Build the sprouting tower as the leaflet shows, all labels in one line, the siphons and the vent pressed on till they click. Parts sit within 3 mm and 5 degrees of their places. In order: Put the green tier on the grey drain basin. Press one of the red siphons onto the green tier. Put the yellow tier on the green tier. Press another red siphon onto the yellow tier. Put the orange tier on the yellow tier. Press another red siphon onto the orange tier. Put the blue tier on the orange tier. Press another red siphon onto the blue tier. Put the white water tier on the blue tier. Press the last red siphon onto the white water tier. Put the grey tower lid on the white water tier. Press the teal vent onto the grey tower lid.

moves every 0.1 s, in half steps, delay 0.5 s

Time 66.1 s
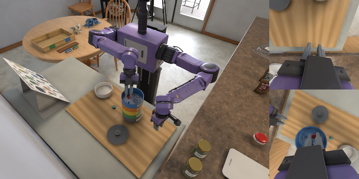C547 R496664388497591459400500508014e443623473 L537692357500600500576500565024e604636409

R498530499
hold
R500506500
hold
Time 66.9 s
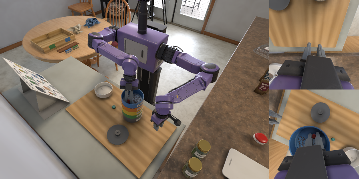C547 R496674387497591459400500508014e441628472 L537692357500600500576500565024e604636409

hold
R498514499
R500506500
R500504500
hold
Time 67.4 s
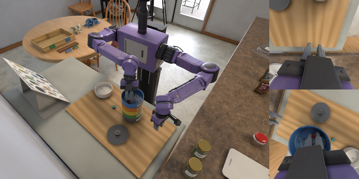C547 R496675387497591458400500508014e441628472 L537692358500600500576500565024e604636409

hold
R500500500500500500500
hold
hold
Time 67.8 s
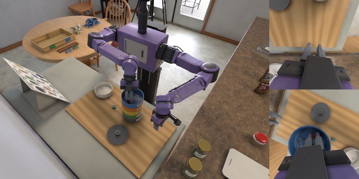C547 R496675387497591459400500508014e441628472 L537692357500600500576500565024e604636409

hold
R500500500500500500512
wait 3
L500498500
R499488502 L495488505
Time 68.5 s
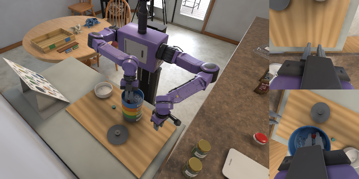C547 R496675387496591459400500508014e441628472 L537692357500600500576500565024e604636409

R499474502 L485474510
R499450502500498500500 L471450521
R498430506e506474508 L459430530
R495428519500496500500e492474512 L446412539
R493440540500492500500 L436406547
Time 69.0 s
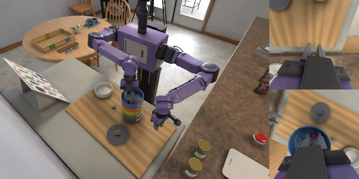C547 R496675387496591459400500508026e442627472 L537691357500600500576500565024e604636409

R489468565500486500500 L428408553
R484494589500482500500 L423412556
R482520605502478501500e411500544 L417422560
R482538613502474501500e409514546 L410432565
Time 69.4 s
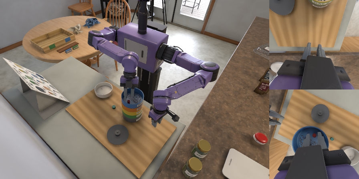C547 R496666388497591459400500507026e442623473 L532682361500600500576500565024e601631408

R482552613502472499500e413526545 L405450568
R483560609502472499500e419532546 L400464570e432458498
R484568605502474501500e428538545 L397486574e428466497
R484572604502474501500e435544542 L397502574e424474496
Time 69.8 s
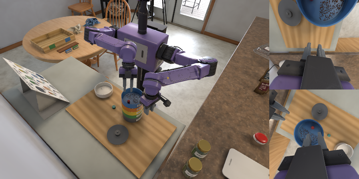C547 R494661400500591458400500499026e430619480 L519666371500600500576500565024e593620408

R485576600502474501500e439548543 L400520572
R485580593502474501500e445554541 L402534573
R489578580502476501500 L403548569
R492572562502478501500 L405558568
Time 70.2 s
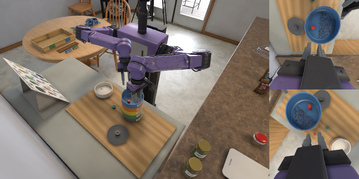C547 R491669420508591459402500482026e415625488 L502657383501600500576500565024e580611408

R495554542502484501500 L408564564
R498536522502490501500 L412570563e417516500
R499520510 L415572562e415522502
R501514504 L415576562e414528506
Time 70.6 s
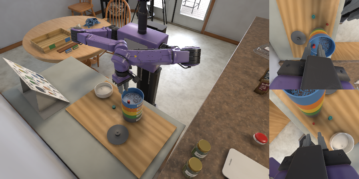C547 R489683437514591461406500466026e405634496 L484661397501600500576499565024e565608408

R499508502500498500500 L415576560e412530511
L415578560e410534517
L416576558e411536522
L416574558e412540528
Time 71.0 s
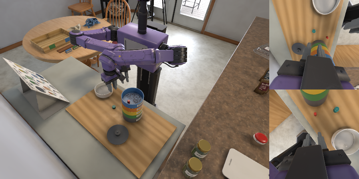C547 R488692444517591463409500458026e402639499 L468672409501600500576499565024e549610409

L423566554e421540530
L434558546e432542529
L452542533e454530523
L470528521
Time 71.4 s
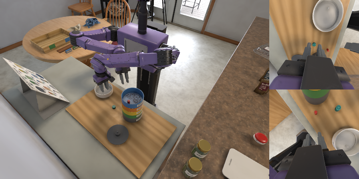C547 R488694445517591463410500457026e402640499 L453686421501600500576499565024e532616412

L483514510
L490508506
L495504503499500502500
hold
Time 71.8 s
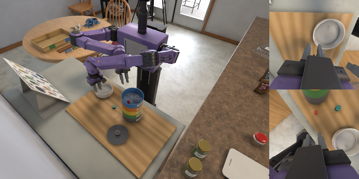C547 R488694445517591463410500457026e402640499 L440698431501600500576499565024e519623418

hold
hold
L498512499
L498526499
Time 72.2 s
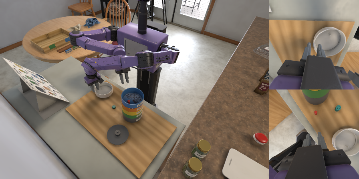C547 R488694445517591463410500457026e402639499 L436700433501600500576499565024e516624420

L499542502
L500546500
L500540500
L500530500
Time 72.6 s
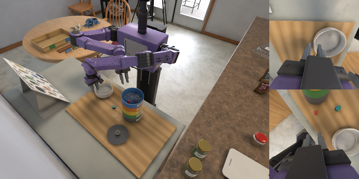C547 R488694445517591463410500457026e402640499 L436701433500600500576500565024e516624419

L502518501
hold
L500502500
hold
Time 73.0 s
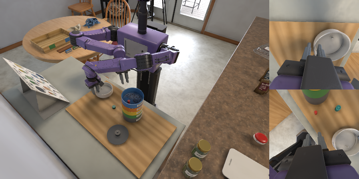C547 R488694445517591463410500457026e402640499 L436709433500600500576500565024e515628419

hold
L500500500500500500476
hold
hold
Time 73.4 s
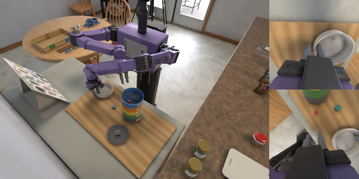C547 R488694445517591463410500457026e402640499 L436711433500600500576500565024e515629419

hold
L500496500
R501502496 L499484498
R502504492 L493466494500502500500
R505504489 L486442484500510500500e501490502
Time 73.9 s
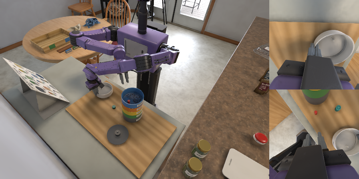C547 R488694445517591463410500457026e402640499 L436711433500600500576500565004e514629419

R505504489 L478420473500520500500e501490504
R503504488 L480398466500536500500e503486503
R503506488 L487384463500550500500e505480503
R504508485 L507378465500560500500
R507510481 L528380464500564500500
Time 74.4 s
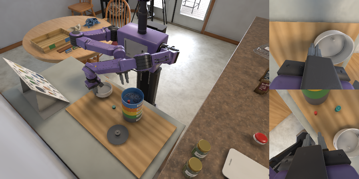C547 R488694443517591463410500457026e402640498 L435706432500600500577500563004e515627420

R508510477 L551388464500566500500
R509510473e510514484 L570398465501566498500e565470466
R509510473e510514484 L587408468501566498500
R507510473e510516484 L600420469501564498500
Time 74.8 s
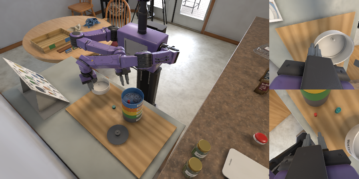C547 R489695441517591463410500457026e403641496 L432686426500600500592500539004e516624420

R507510473 L609432472501564498500
R507510473 L616442476501562498500
R508514471 L620456479501558496500
R510514472 L620468479501554498500e605508471
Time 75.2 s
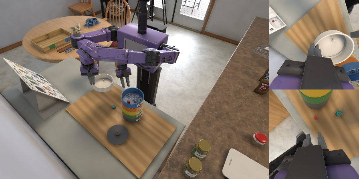C547 R490697437517591463410500457026e405643493 L443667419499600500600501499004e527618414

R508512469 L607486481501546496500e594518476
R509512467 L589498487501538498500
R511516459 L560510493501526496500
R513520454 L536514497501516498500
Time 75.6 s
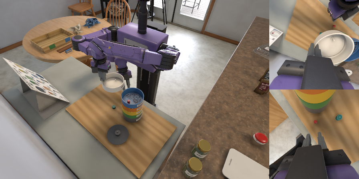C547 R491699432517591463410500457026e408644490 L463656414499600500592501461004e547615406

R511518459 L516514500501510498500
R507512473 L506510502
R504506485 L501506502
R502502492
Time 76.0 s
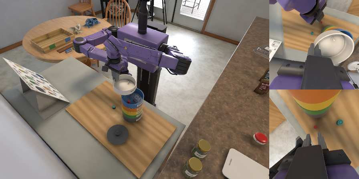C547 R493702425517591463410500457026e411646487 L480654411499600500579501439004e562618402

Re501510498
hold
hold
hold
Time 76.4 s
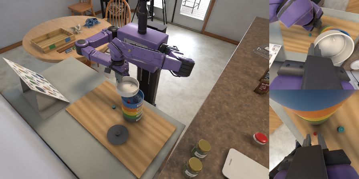C547 R495704419517591464410500457026e414648484 L482656411500600500576500435004e564620402

hold
R498514499 L510500492
R498528499 L522504481
R498542499 L536510468501498498500
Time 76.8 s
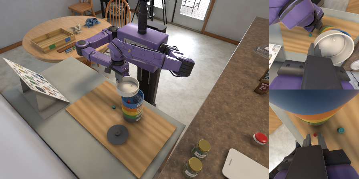C547 R495704419517591463410500457026e414649484 L482656411500600500576500435004e564620402

R500544500 L540516465
R500540500e502528501 L533520472
R500532500 L519522484498498499500
L507522496
L502520499
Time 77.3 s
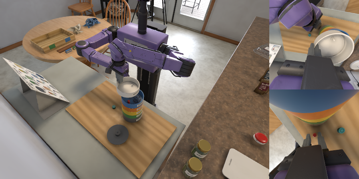C547 R494708419517591463410500457026e414651484 L484657409500600500576500435004e567621401

L500518500
R500500500 L500516500e500518494
L500510500e499514496
L500504500e501508498
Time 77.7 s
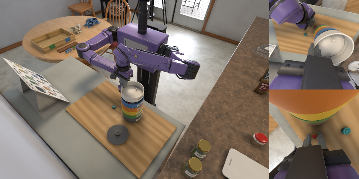C547 R495715419517591463410500457026e415655484 L490660404500600500577500436004e571624401

hold
hold
hold
R500500500501500498474 L500500500500500500540
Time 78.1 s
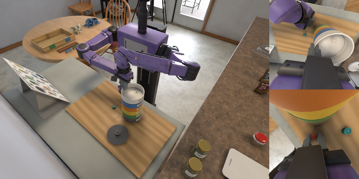C547 R495715419517591463410500457026e415655484 L490664404500600500577500436004e572626400

hold
hold
hold
R499490502 L500492500
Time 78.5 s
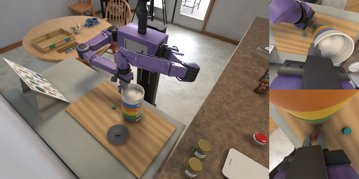C547 R494715419517591463410500457026e415655484 L490664404500600500577500437004e572626400

R499474504 L500476500
R497448510500492500500 L500460492502498501500
R497420518500482500500e482460512 L498452479502496499500
R498394524500466500500e478456519 L496454453505484495500e490482506
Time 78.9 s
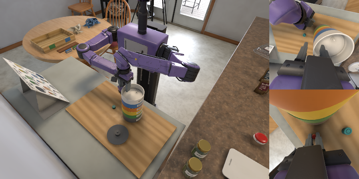C547 R494715419518591463410501457014e414655484 L490664404500600500577500437044e572626400

R499376527500450500500e480458520 L493462426510466492500e469476506
R501366521502440501500e485458517 L492478407517448490500
R505364514502434501500e501460502 L490492398523438490500
R510362503502434501500e515462490 L490510398525434492500
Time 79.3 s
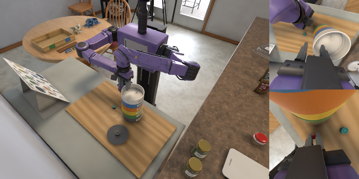C547 R494707420520591464412500453014e413651485 L490658402500600501578500437044e571623401

R516362494500432500500e531458477 L491526402524434494500
R523368475500432500500e552458462 L491544411524432496500
R530376456500432500500e576456448 L489560418525432499500
R539398434500436500500e602462438 L488576428527432501500
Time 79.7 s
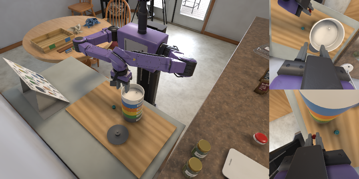C547 R494684424530591472432500427014e410643488 L488653388504599511592500461044e564619402

R544426414500438500500e625470436 L488590439526432505500
R547464411498444499500 L488596451525432509500
R543500416498450499500 L488602461524432511500
R533522439498462499500 L489604472522432512500
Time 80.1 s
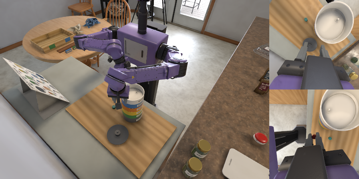C547 R497660421538592488468500405014e418635482 L485659371499596528600500502044e555623401

R518528463498474499500 L487604480521434516500
R507524483498486499500 L489596487516438517500
R500518494498492501500 L490584491514446516500
L493564494511458513500
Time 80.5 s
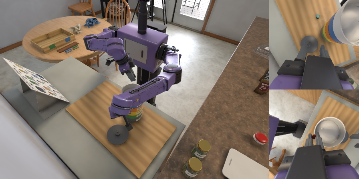C547 R505650405541591503505501400014e441631471 L483676361481590540590500543044e553633398

R500504500 L495542497506472510500
L498524499503484505500
L498514501501492502500
L499508502501496502500
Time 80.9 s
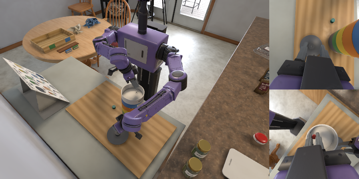C547 R507655400540591507517500401014e451632468 L481693358458582539568500573044e563641396

hold
L500500500
hold
R499500502
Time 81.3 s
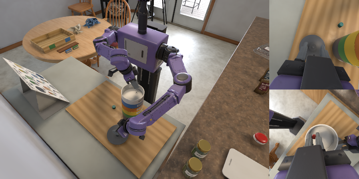C547 R507655400540592507518500402014e451632468 L480699358450579535558500582044e568644396

hold
hold
hold
R500516500 L498516501
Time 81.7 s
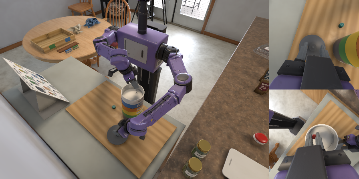C547 R507655400540592507518500402014e451632468 L480699358449578535557500582044e568644396

R502530501 L496530501
R500542500 L496546501
R501542498e488532497 L498548499
R498538499 L500544500
R500528500 L502534501
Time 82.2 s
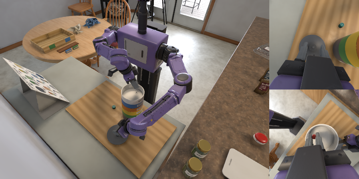C547 R507655400540591507518500402014e450633468 L480699358449579535557500582044e568644396

R500516500 L500520500
hold
hold
hold
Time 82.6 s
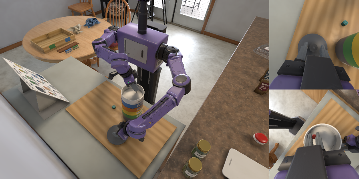C547 R507663400540591507518500402014e448638468 L480707358449579535557500582044e567648396

R499510502
R499520502
R499522502
R500522500502498501500
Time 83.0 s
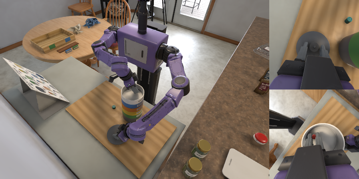C547 R507666400540591507518500402014e448639467 L480711358449578535557500582044e566649396

R500514500 L500502500
R500506500
R500504500501500502500
hold
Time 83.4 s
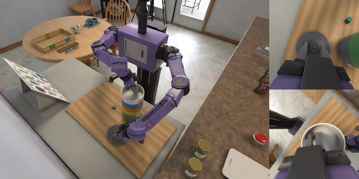C547 R507666400541591507518499402014e446640468 L480711358449579535557500582044e566649396

hold
R499500502500500500500
hold
hold
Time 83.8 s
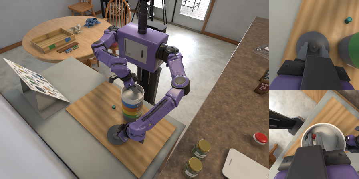C547 R507666400541591508518500402014e447639467 L480711358449578535557500582044e566649396

hold
R500500500500500500512 L500500500500498500460
L500500500500498500460
L500500500500500500490
L500500500500500500490
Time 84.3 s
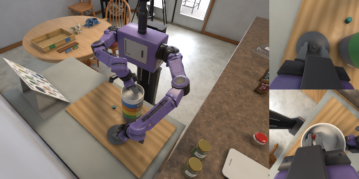C547 R507666400541591508518500402014e447639468 L480711358449578535557500582044e566649396

R500498500 L500498500500500500490
R500486500 L500488500
R500472500499500502500 L498470499
R496450501 L499442498
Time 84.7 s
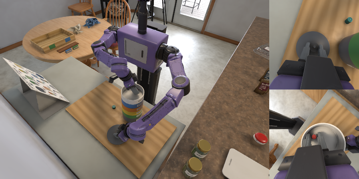C547 R507666400541591508518500402026e447639468 L480711358449578535557500582031e567649396

R491436504 L499416498
R464434509500504500500 L499394496
R436446516500510500500e447482519 L497384495
R403472521500516500500e411502523 L499378498
R386498525500520500500e389518536 L498376501
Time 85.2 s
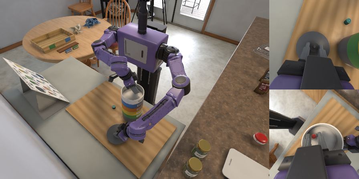C547 R507662400540591508518500402026e448636468 L480706358449579535556500583031e567646396

R382530524501524498500e383532543 L502374509
R392558525501526498500e391548543 L507376514
R410586519502526501500e407562545 L512378524
R428604514502524501500e427570540 L518382532
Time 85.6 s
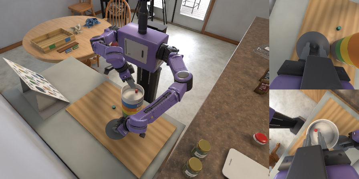C547 R495652403540591504511500401026e441632470 L480683357449579535556500583031e567638397

R446616508502524501500e443572536 L527392547
R462624504502524501500e458576534 L535406561
R477626502500526500500e469576529 L543432578
R490626499500526500500e478570527 L548460590
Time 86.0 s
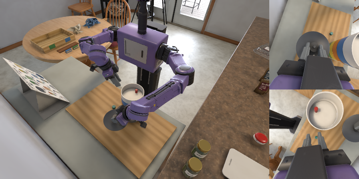C547 R476663407541591498495500400026e421640479 L481661360449579535556500583031e568629398

R499616498499522502500e488562522 L549490588
R503600497499520502500e496552515 L543508578
R503574497500514500500 L530516556
R503548497500510500500 L519516536
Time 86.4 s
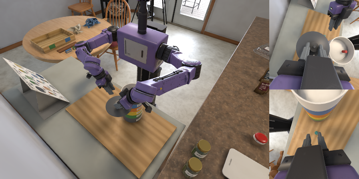C547 R470683408540591493482501402026e413653485 L486646369449579534556501583031e578622402

R501526498 L509512521
R500514500 L505508512
R500508500500502500500 L502504507
hold
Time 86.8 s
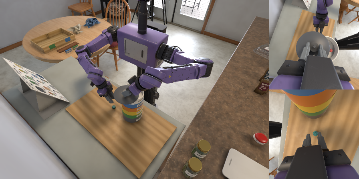C547 R470701407539591488469500405026e411663488 L495646383449579534556501583031e592624406

hold
hold
R500500500500500500512 L507502512
R500502500 L514502526
